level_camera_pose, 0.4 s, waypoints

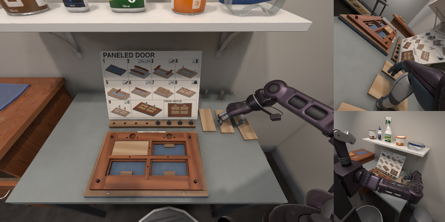R 269 471 352, 0 100 0, -99 0 12, 66, tips 12 0 104, 20 78 105, 6 78 105, -8 34 56, -17 33 50. Base. Camera 514, 0 74 67, 100 0 0
R567618338500600500401500512066t500500500i500500500m500500500r500500500l500500500 B500500500

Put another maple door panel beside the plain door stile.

R567621339500600500400500501066r500500499l499500499
